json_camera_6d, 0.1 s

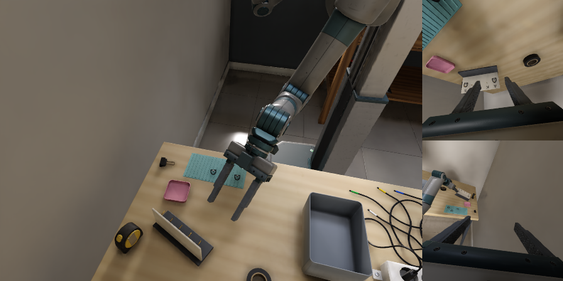R 41 -555 937, -59 79 -16, -81 -57 14, 128. L 34 176 699, -47 87 13, 75 48 -46, 70. Camera 739, -1 -69 -72
{"right": {"position": [0.041, -0.555, 0.937], "rotation": [-0.019, -0.206, -0.978, -0.808, -0.573, 0.137], "gripper": 0.128}, "left": {"position": [0.034, 0.176, 0.699], "rotation": [0.466, 0.119, 0.877, 0.747, 0.479, -0.462], "gripper": 0.070}}

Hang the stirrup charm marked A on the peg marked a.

{"right": {"position": [0.041, -0.555, 0.937], "rotation": [-0.019, -0.206, -0.978, -0.808, -0.573, 0.136], "gripper": 0.128}, "left": {"position": [0.037, 0.165, 0.694], "rotation": [0.466, 0.116, 0.877, 0.748, 0.479, -0.460], "gripper": 0.070}}
